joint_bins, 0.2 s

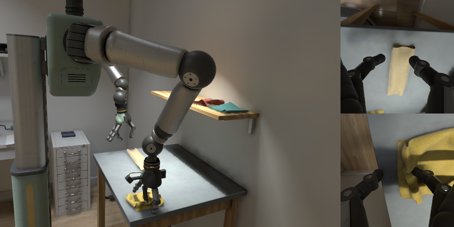R joints 84 47 -145 121 -37 -31 57, 287 -281 22, 0 -3 -100, -7 100 -3, 48, tips 0 -33 145, 23 103 129, 0 32 147, -23 103 129. L joints 92 67 -138 128 -39 -29 -40, 344 302 93, 15 -8 -99, 99 8 15, 40, tips 0 30 145, 23 -100 132, 0 -28 147, -23 -100 131. Torso joints 872. Base. Camera -15 -1034 560, 42 88 -22, 91 -42 7

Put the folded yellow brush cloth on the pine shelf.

130 134 126 127 131 130 120 96 128 128 128 128 128 128 128 128 128 128 128 128 128 128 128 128 128 128 128 81 128 128 128 128 128 128 128 128 128 128 128 128 128 128 128 128
